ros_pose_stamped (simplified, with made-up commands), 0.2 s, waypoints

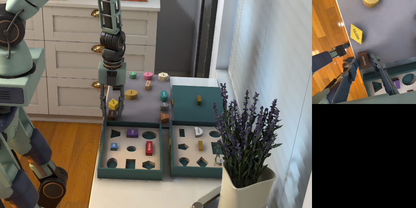R 340 130 44, 0 0 -100, 100 1 0, 42. Base. Camera 466 -1461 1015, 2 86 -51, 100 1 5
pose: {position: {x: 0.3397, y: 0.1303, z: 0.0438}, orientation: {x: -0.702, y: -0.712, z: -0.002, w: 0.001}}
gripper: {position: 0.0424}
base: {forward: 0.0000, left: 0.0000, turn_left: 0.000}

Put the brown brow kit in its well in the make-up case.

pose: {position: {x: 0.3397, y: 0.1300, z: 0.0424}, orientation: {x: -0.702, y: -0.712, z: -0.003, w: 0.000}}
